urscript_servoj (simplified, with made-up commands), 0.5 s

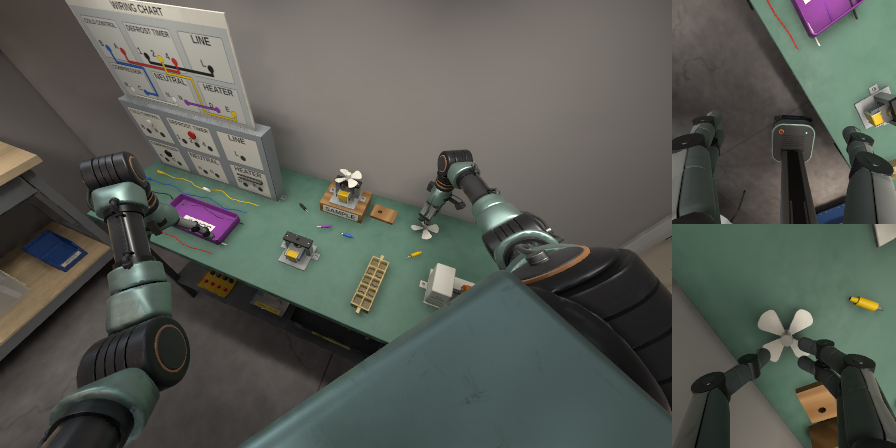R joints 19 46 55 43 -83 -127, 450 -618 922, 0 0 -100, -21 98 0, 29, tips 0 -24 145, 12 23 146, -12 23 146. L joints 46 -14 65 -11 -112 96, 619 117 1078, 0 0 -100, 0 -100 0, 126, tips 0 75 145, 12 -74 147, -12 -74 147. Torso joints 867. Base. Camera 120 -41 1621, 53 -31 -79, -51 -86 0
right: servoj([0.3389, 0.7990, 0.9524, 0.7477, -1.4559, -2.2105])
right: rq_move(196)
right: set_thumb([0.000, -0.024, 0.145])
right: set_index([0.012, 0.023, 0.146])
right: set_middle([-0.012, 0.023, 0.146])
left: servoj([0.8066, -0.2518, 1.1402, -0.1879, -1.9560, 1.6833])
left: rq_move(0)
left: set_thumb([0.000, 0.075, 0.145])
left: set_index([0.012, -0.074, 0.147])
left: set_middle([-0.012, -0.074, 0.147])
set_torso([0.867])
set_base([0.000, 0.000, 0.0000])

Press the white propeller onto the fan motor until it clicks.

right: servoj([0.3490, 0.7777, 0.9148, 0.7277, -1.4283, -2.2257])
right: rq_move(195)
right: set_middle([-0.012, 0.022, 0.146])
left: servoj([0.8075, -0.2518, 1.1381, -0.1874, -1.9551, 1.6837])
set_base([0.000, 0.000, -0.0002])
